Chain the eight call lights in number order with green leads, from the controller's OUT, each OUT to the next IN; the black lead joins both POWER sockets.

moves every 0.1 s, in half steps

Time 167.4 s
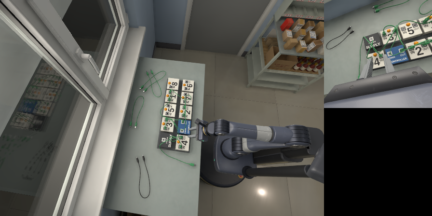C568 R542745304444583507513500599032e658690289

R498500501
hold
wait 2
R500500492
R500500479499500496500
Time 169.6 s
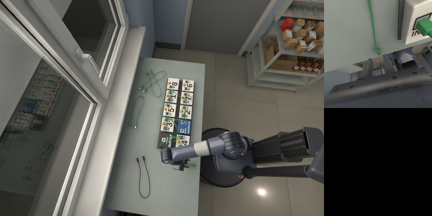C568 R545779262560579488519500598032e586700284

R504514499
hold
R502498501
hold
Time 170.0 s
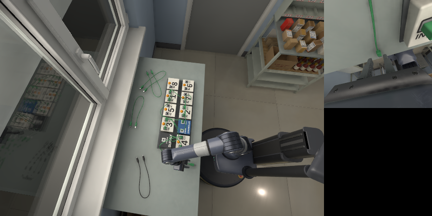C568 R545781262561579488519500598032e586701284

hold
R507502502
R513504502
R519508501
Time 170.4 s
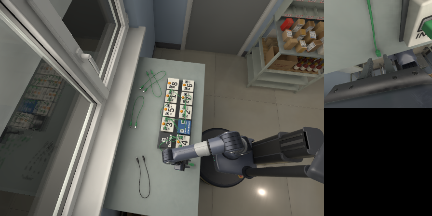C568 R546781262561579488519500598032e586700284

R524514497500502500500
R524520497
R522524497
R516524499
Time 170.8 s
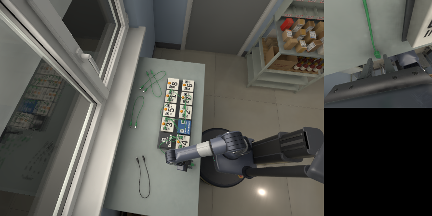C568 R551785262560579488520500598032e588699284

R510522499
R504516501
R502508501
R501504502
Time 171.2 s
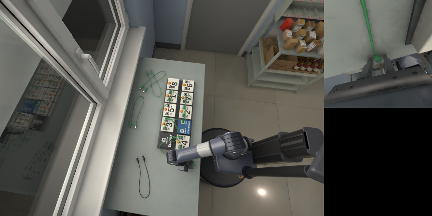C568 R552789261561579488520500598032e588699283

hold
R501500502501500502468
hold
R502500499
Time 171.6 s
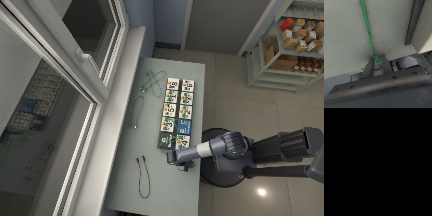C568 R552789262560579488520500598019e588699283

hold
hold
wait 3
R501488502
R501474504
